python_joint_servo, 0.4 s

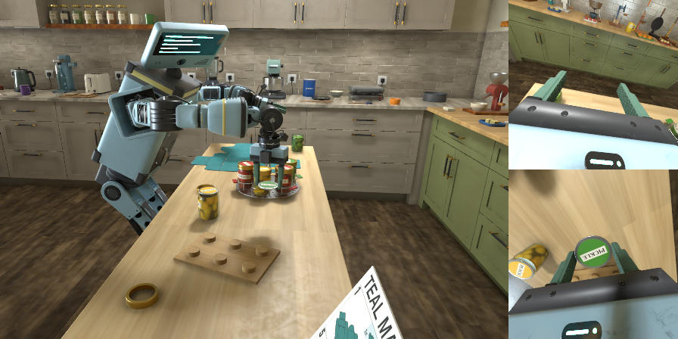R joints 131 60 -106 72 98 -89 -64, 561 -496 146, 0 0 -100, 96 -27 0, 65. L joints 109 65 -83 130 15 -67 -99, 590 278 251, 96 2 -27, 2 -100 0, 94. Torso joints 405. Base. Camera 614 -1563 553, -9 94 -32, 100 10 1
right.servo_j([2.291, 1.042, -1.855, 1.253, 1.711, -1.547, -1.109])
right.gripper.move(0.065)
left.servo_j([1.908, 1.131, -1.457, 2.267, 0.264, -1.174, -1.724])
left.gripper.move(0.094)
torso.move(0.405)
base.move(0.000, 0.000, 0.000)

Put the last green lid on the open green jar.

right.servo_j([2.293, 1.046, -1.855, 1.262, 1.709, -1.546, -1.105])
right.gripper.move(0.061)
left.servo_j([1.908, 1.133, -1.457, 2.268, 0.264, -1.173, -1.723])
base.move(0.006, 0.065, 0.210)
